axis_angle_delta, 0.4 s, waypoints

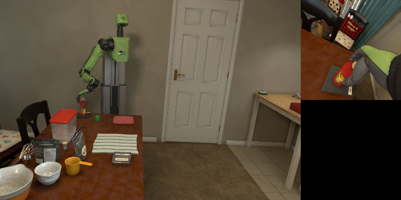R 262 -423 129, 2 -5 -100, -60 -80 2, 65, tips 15 6 124, 21 86 126, 4 87 125, -12 87 122. Base. Camera 2306 -873 773, -84 47 -28, 47 88 6

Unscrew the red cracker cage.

position: 0.1 0.0 0.1; rotation: 0.22 0.16 0.96 5.1; gripper: 4.0; thumb: 0.1 2.2 -0.2; index: 0.0 -1.0 -0.1; middle: 0.1 -0.5 -0.1; ring: 0.0 -0.5 0.0
base: 0.0 0.0 0.0
